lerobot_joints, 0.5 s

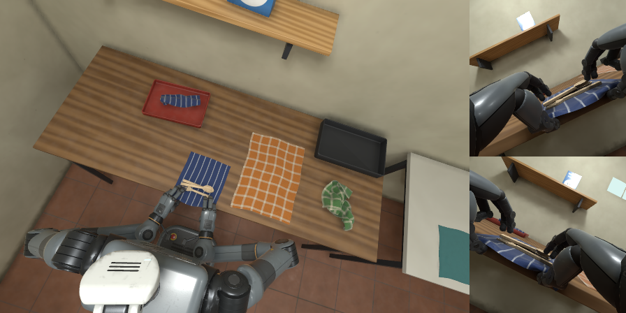R joints 39 46 -118 114 -63 -95 135, 348 -47 15, 69 25 -67, 70 0 72, 43, tips 17 17 123, 26 77 125, 6 77 124, -13 40 67. L joints -14 53 -63 115 -93 -54 132, 347 79 18, 68 -27 -68, -70 -1 -71, 51, tips 16 -13 124, 27 -81 125, 6 -81 125, -13 -40 67. Torso joints 704. Base. Camera 201 -104 1146, 35 0 -94, 30 -95 11
{"right_j1.pos": 39.0, "right_j2.pos": 46.4, "right_j3.pos": -118.4, "right_j4.pos": 113.9, "right_j5.pos": -62.7, "right_j6.pos": -95.3, "right_j7.pos": 135.2, "right_grip.pos": 45, "right_thumb_x.pos": 16.6, "right_thumb_y.pos": 17.2, "right_thumb_z.pos": 123.2, "right_index_x.pos": 26.2, "right_index_y.pos": 76.6, "right_index_z.pos": 124.6, "right_middle_x.pos": 5.6, "right_middle_y.pos": 76.6, "right_middle_z.pos": 124.4, "right_ring_x.pos": -13.1, "right_ring_y.pos": 40.0, "right_ring_z.pos": 66.5, "left_j1.pos": -13.7, "left_j2.pos": 52.9, "left_j3.pos": -62.8, "left_j4.pos": 115.4, "left_j5.pos": -93.0, "left_j6.pos": -54.2, "left_j7.pos": 131.8, "left_grip.pos": 54, "left_thumb_x.pos": 16.4, "left_thumb_y.pos": -12.7, "left_thumb_z.pos": 123.9, "left_index_x.pos": 26.6, "left_index_y.pos": -80.6, "left_index_z.pos": 124.8, "left_middle_x.pos": 5.6, "left_middle_y.pos": -80.8, "left_middle_z.pos": 124.8, "left_ring_x.pos": -13.1, "left_ring_y.pos": -40.5, "left_ring_z.pos": 66.6, "t1.pos": 704.1, "forward.pos": 0.0, "left.pos": 0.0, "turn_left.pos": 0.0}

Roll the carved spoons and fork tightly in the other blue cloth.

{"right_j1.pos": 40.5, "right_j2.pos": 49.1, "right_j3.pos": -117.3, "right_j4.pos": 118.7, "right_j5.pos": -60.2, "right_j6.pos": -93.3, "right_j7.pos": 133.5, "right_grip.pos": 44, "right_thumb_x.pos": 16.7, "right_thumb_y.pos": 17.1, "right_thumb_z.pos": 123.2, "right_index_x.pos": 26.7, "right_index_y.pos": 76.6, "right_index_z.pos": 124.6, "right_middle_x.pos": 5.6, "right_middle_y.pos": 76.1, "right_middle_z.pos": 124.4, "right_ring_x.pos": -13.3, "right_ring_y.pos": 39.9, "right_ring_z.pos": 66.5, "left_j1.pos": -14.5, "left_j2.pos": 54.0, "left_j3.pos": -61.3, "left_j4.pos": 119.8, "left_j5.pos": -88.0, "left_j6.pos": -52.2, "left_j7.pos": 126.9, "left_grip.pos": 53, "left_thumb_x.pos": 16.6, "left_thumb_y.pos": -12.8, "left_thumb_z.pos": 123.9, "left_index_x.pos": 26.6, "left_index_y.pos": -80.8, "left_index_z.pos": 124.8, "left_middle_x.pos": 5.6, "left_middle_y.pos": -80.5, "left_middle_z.pos": 124.7, "left_ring_x.pos": -13.3, "left_ring_y.pos": -40.7, "left_ring_z.pos": 66.4, "t1.pos": 704.1, "forward.pos": 0.2, "left.pos": 0.0, "turn_left.pos": 0.0}
